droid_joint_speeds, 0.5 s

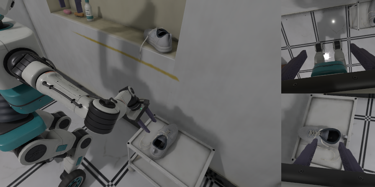R joints 27 84 -61 112 -143 67 -46, 376 -542 638, 24 -45 -86, -97 -9 -23, 62. L joints 157 -9 -127 55 -14 104 -131, 371 -35 1159, 0 0 -100, 0 -100 0, 128. Torso joints 227. Camera -82 -806 1369, 59 44 -68, 61 -79 2

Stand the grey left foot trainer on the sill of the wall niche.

[-0.27, -0.09, -0.16, -0.22, -0.31, -0.24, 0.46, 0.52, 0.00, 0.00, 0.00, 0.00, 0.00, 0.00, 0.00, 0.00, 0.000]
